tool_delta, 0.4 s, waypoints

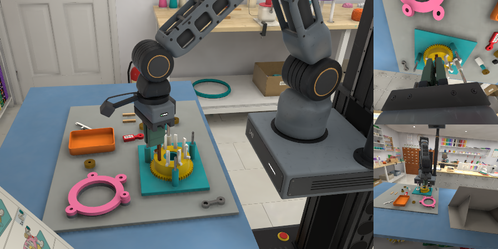R -63 450 681, 0 100 0, -52 0 85, 7. Base. Camera 573, 1 52 86, 100 -3 0

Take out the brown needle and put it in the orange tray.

R512524413490495483493
